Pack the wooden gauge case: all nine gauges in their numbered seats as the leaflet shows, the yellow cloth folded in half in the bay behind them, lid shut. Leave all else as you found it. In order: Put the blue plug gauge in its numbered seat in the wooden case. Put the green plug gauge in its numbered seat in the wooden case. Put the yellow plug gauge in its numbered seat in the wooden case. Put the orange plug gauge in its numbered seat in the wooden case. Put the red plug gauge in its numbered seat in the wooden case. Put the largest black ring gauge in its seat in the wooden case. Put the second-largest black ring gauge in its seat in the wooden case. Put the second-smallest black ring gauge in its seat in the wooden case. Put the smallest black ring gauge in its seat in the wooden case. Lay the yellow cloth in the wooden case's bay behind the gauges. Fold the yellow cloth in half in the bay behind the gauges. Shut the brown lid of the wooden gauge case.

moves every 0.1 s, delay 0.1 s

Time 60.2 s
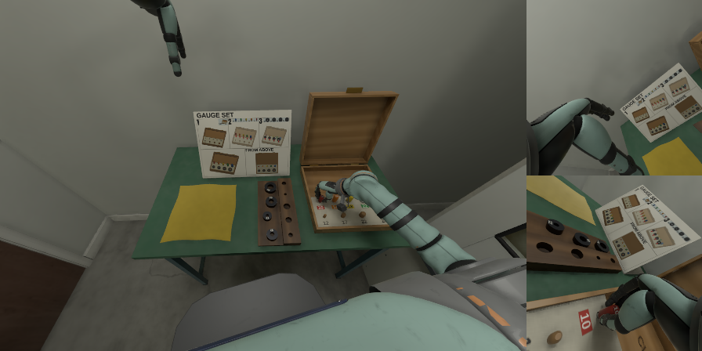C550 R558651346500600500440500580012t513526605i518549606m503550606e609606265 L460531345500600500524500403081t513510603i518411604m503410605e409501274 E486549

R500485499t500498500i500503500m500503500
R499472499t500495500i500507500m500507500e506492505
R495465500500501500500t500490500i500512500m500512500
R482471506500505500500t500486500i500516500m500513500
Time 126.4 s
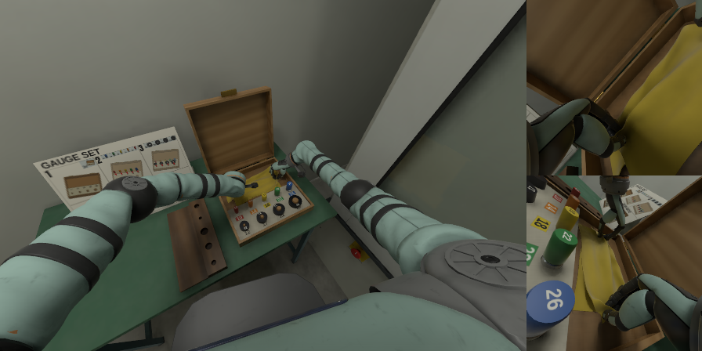C550 R516661381495600501403495523000t513533603i518545604m504546605e562597311 L467661360499600500547501412001t513468602i517455604m503454604e435574295 E486549

Li500510497
Rt501509497i499494498m500496499 Lt501487495i500510496m501505498
Rt502515494i499490496m500494498 Lt501486495i499511496m500505498
hold
Rt502515494
Ri500490496 Lt501485494i500512495m500505498
hold
R500497499t502516494 L499497498e501496501
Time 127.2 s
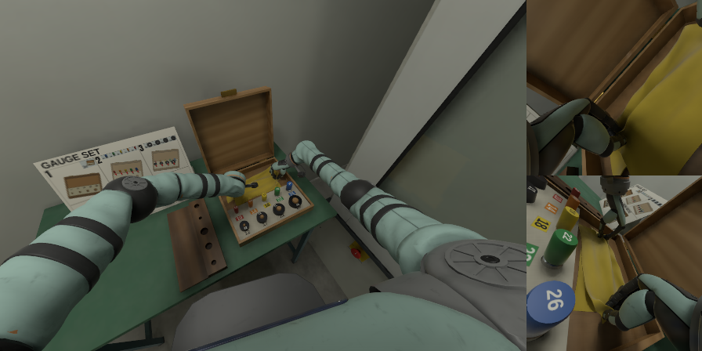C550 R516661381495600501403495523000t513533603i518544604m503546605e562597311 L467661360500600501547501412000t513469603i516456605m503456604e435574295 E486549

R500494498i498490496m500494498 L499494498t502484494
R500492498 L499490498m501505498
R500491498i498489495 L500487498
R499490498t502516493i499488495m501494497 L499487499
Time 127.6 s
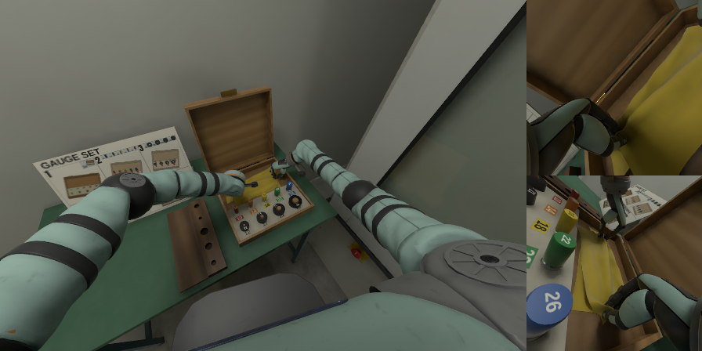C550 R516660381495600501403495523000t513533604i518545605m503545605e564597311 L467660360500600500547501412000t513469603i516456605m503456604e435572295 E486549

R499491498 L499489499
R499494499 L499492499
L499495498
hold
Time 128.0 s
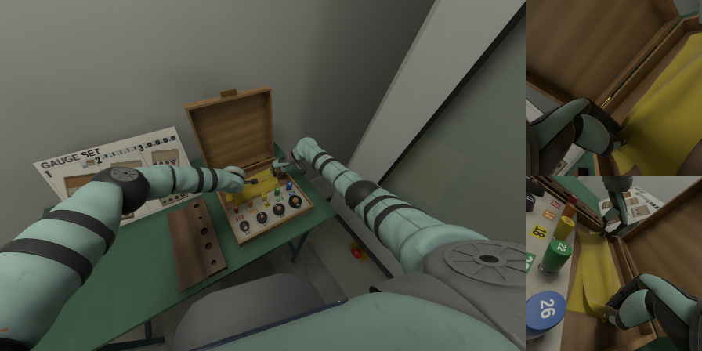C550 R516657381495600501403495523000t512533604i516545605m504544605e565597311 L467655360500600501547501412000t513469603i516456605m504456605e433569296 E486549

L499498499
hold
hold
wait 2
L497500503
